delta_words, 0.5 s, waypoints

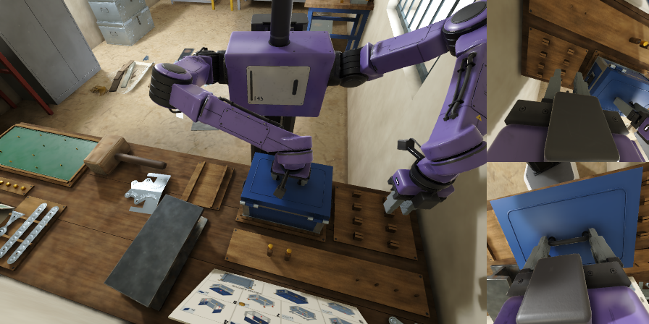R 117 596 406, 8 96 28, 96 0 -27, 78. L 352 522 261, 0 100 0, -99 0 10, 27. Base. Camera 765, -3 78 62, 100 4 0

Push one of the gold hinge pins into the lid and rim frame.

R up 10 away 1 open 16 L right 0 B500500500
